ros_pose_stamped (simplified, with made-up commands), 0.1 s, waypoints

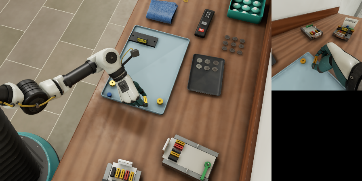R 564 -481 58, 45 -35 -82, -61 -79 0, 16, tips 15 25 124, 15 67 125, 6 44 67, -10 40 59, -21 40 54. Base. Camera 41 -933 1192, 39 38 -84, 69 -72 0
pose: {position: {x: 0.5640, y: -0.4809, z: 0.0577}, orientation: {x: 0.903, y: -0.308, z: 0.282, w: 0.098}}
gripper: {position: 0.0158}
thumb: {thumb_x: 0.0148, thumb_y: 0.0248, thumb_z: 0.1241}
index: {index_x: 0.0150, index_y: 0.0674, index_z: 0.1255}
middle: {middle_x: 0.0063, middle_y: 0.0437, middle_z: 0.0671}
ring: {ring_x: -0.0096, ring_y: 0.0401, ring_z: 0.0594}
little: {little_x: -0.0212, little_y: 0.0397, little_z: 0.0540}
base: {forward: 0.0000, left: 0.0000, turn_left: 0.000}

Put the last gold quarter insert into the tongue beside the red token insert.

pose: {position: {x: 0.5522, y: -0.5144, z: 0.0887}, orientation: {x: 0.923, y: -0.245, z: 0.287, w: 0.077}}
gripper: {position: 0.0014}
thumb: {thumb_x: 0.0158, thumb_y: 0.0404, thumb_z: 0.1204}
index: {index_x: 0.0171, index_y: 0.0521, index_z: 0.1214}
middle: {middle_x: 0.0062, middle_y: 0.0437, middle_z: 0.0659}
ring: {ring_x: -0.0097, ring_y: 0.0412, ring_z: 0.0572}
little: {little_x: -0.0212, little_y: 0.0406, little_z: 0.0526}
base: {forward: -0.0003, left: 0.0002, turn_left: 0.000}
